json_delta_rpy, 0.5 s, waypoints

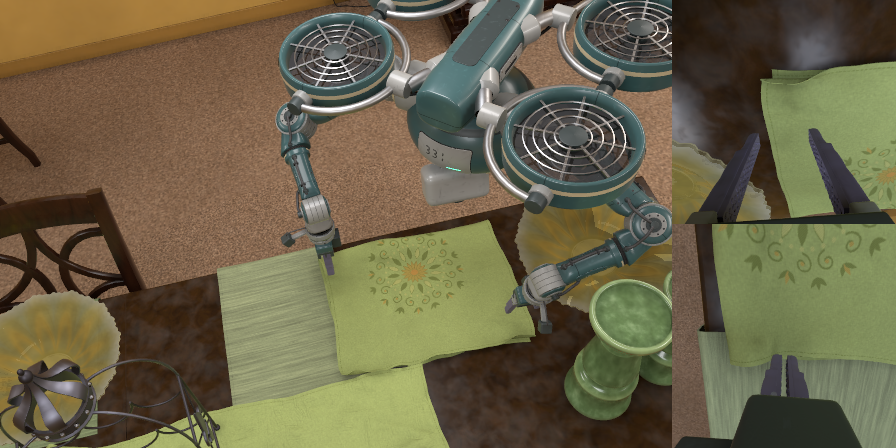R 331 -210 76, 4 5 -100, 74 67 6, 5. L 185 240 61, -18 -22 -96, 68 -73 4, 56. Camera 976 459 1510, -43 -41 -80, -56 82 -12

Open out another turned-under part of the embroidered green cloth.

{"right": {"position": {"x": -33.7, "y": -38.4, "z": -23.9}, "rotation": {"roll": -2.8, "pitch": 2.2, "yaw": -0.1}, "grip": 0.22}, "left": {"position": {"x": 0.0, "y": 0.1, "z": 0.0}}}
